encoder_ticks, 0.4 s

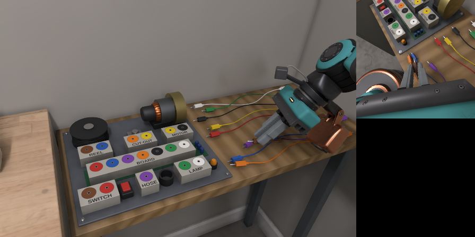R joints 4 -13 126 39 69 78, 511 104 66, 7 59 -81, 99 -12 0, 13. Camera 52 408 461, 80 -18 -57, -18 -98 5
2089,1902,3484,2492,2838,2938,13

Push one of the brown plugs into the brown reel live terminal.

2084,1910,3467,2494,2842,2946,0
